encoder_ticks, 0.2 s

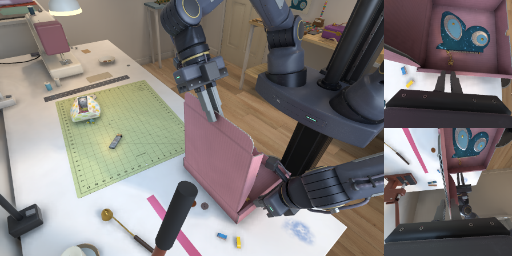R joints -12 50 1 60 15 68 97, 600 -2 326, -2 57 -82, -100 0 2, 12. L joints 34 67 37 88 -42 40 -72, 513 136 60, 0 -47 -88, -100 0 0, 12. Torso joints 570. Base. Camera 883 275 621, -47 -60 -65, -80 60 2
1917,2621,2057,2732,2222,2823,3152,12,2432,2808,2468,3054,1570,2508,1231,12,570,0,0,2048

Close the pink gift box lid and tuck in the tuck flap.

1917,2587,2063,2798,2221,2746,3118,9,2432,2816,2465,3048,1569,2506,1229,9,570,0,0,2048
